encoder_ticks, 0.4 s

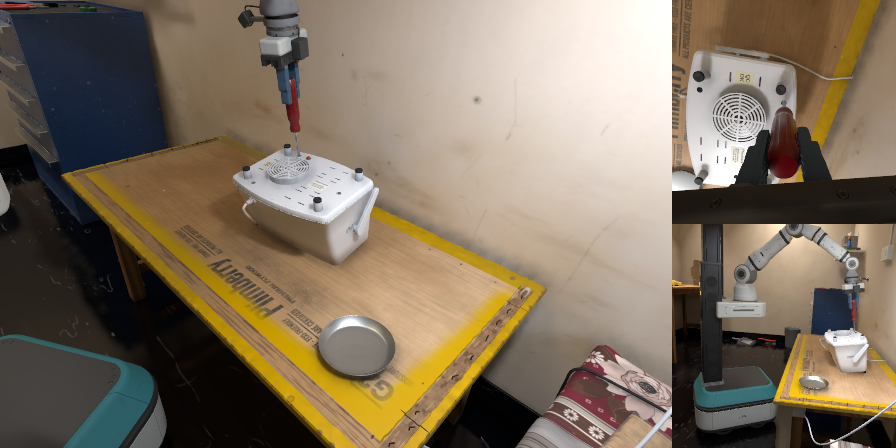R joints 41 44 82 2 46 59, 558 -425 315, 12 -7 -99, 98 -18 13, 25. Torso joints 368. Base. Camera -262 -711 528, 83 18 -52, 23 -97 4
2514,2543,2985,2068,2576,2715,25,368,0,0,2048

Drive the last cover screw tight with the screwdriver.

2514,2549,2985,2073,2566,2777,0,368,0,0,2048
